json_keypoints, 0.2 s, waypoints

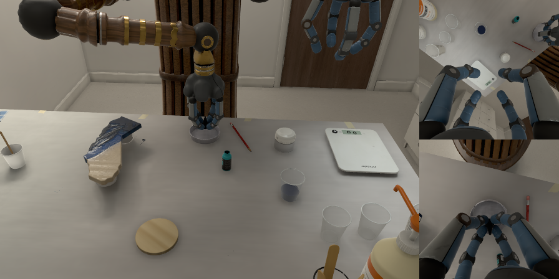R 440 72 51, 0 0 -100, 55 84 0, 16, tips 0 -16 179, 18 0 178, 0 19 179, -17 0 178. L 570 396 365, 0 0 -100, 0 -100 0, 64, tips 0 42 179, 41 0 179, 0 -42 179, -41 0 179. Camera 1343 152 637, -81 -6 -58, -7 100 0
{"right": {"points": [439.6, 72.5, 171.3, 429.9, 57.2, 51.3, 449.5, 86.9, 51.2], "thumb": [0.0, -15.8, 178.6], "index": [18.0, 0.2, 178.4], "middle": [-0.2, 19.4, 178.8], "ring": [-17.4, 0.1, 178.2]}, "left": {"points": [569.9, 395.7, 484.6, 569.5, 353.8, 364.6, 569.6, 437.6, 364.6], "thumb": [0.0, 41.7, 179.0], "index": [41.2, 0.0, 178.6], "middle": [0.0, -41.7, 178.6], "ring": [-41.5, 0.0, 178.7]}}

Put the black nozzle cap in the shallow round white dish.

{"right": {"points": [441.6, 71.8, 155.7, 434.7, 63.5, 35.7, 446.1, 81.1, 35.6], "thumb": [0.0, -6.5, 173.4], "index": [4.3, 0.9, 170.7], "middle": [0.0, 5.2, 171.2], "ring": [-5.2, 0.9, 171.3]}, "left": {"points": [570.0, 395.8, 484.4, 569.7, 353.9, 364.4, 569.8, 437.7, 364.4], "thumb": [0.0, 41.4, 179.3], "index": [41.6, 0.0, 178.7], "middle": [0.0, -42.1, 178.7], "ring": [-41.4, 0.0, 178.7]}}
